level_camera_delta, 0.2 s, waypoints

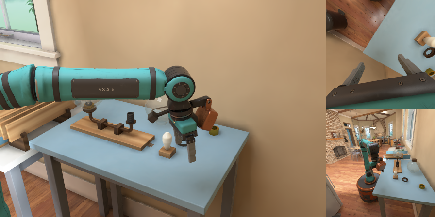R 63 540 804, 11 99 4, -34 0 94, 95. Base. Camera 698, 0 44 90, 100 1 0

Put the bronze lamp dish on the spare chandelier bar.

R502510563503499494497 B500500500
